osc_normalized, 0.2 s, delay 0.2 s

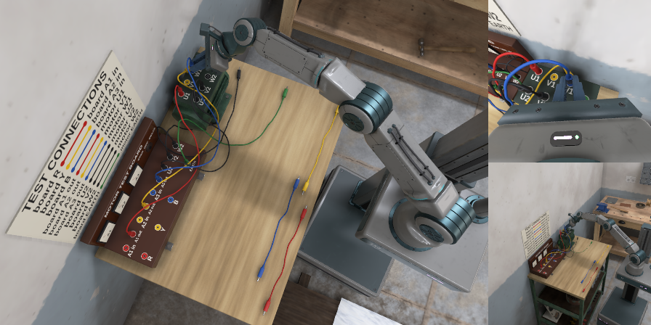R -2 -808 192, 37 -61 -70, -85 -53 1, 11. Base. Camera 440 -411 1171, -25 -12 -96, -49 87 2

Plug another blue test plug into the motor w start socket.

[-0.002, 0.001, -0.033, 0.000, 0.000, 0.000, 0.89, 0.000, 0.000, 0.000]
